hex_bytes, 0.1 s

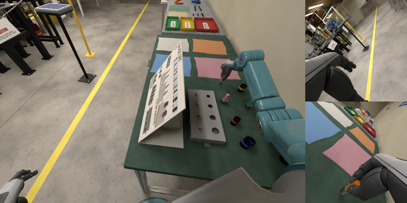R 403 469 592, 1 100 6, 23 -6 97, 6, tips 16 38 124, 21 58 125, 4 59 125. L -407 537 64, -9 98 18, 43 20 -88, 96, tips 15 12 123, 21 -106 124, 4 -106 125. Base. Head -20 49. Camera 1390, 0 75 66, 100 0 0

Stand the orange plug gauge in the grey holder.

8257CB77C800800800FFF80080D7FA8008008008037F27FA800800800800800800000800800800800800800800800800800800800800800
